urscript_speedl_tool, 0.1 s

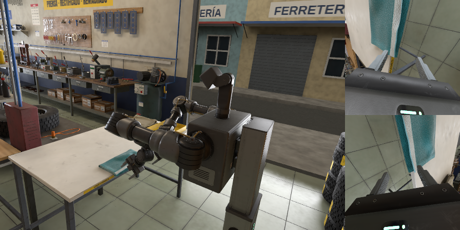R -104 721 1325, -56 75 36, -63 -66 41, 75. L -227 721 1134, -56 75 35, 63 66 -41, 76. Base. Camera 757, 2 29 96, 100 -7 0

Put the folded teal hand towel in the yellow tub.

speedl(in_tool([0.003, -0.005, 0.062, -0.49, -0.01, 0.00]), a=5) # right
rq_move(80) # right
speedl(in_tool([0.000, 0.006, 0.067, 0.46, -0.01, 0.00]), a=5) # left
rq_move(80) # left
set_base([0.000, 0.000, 0.00])
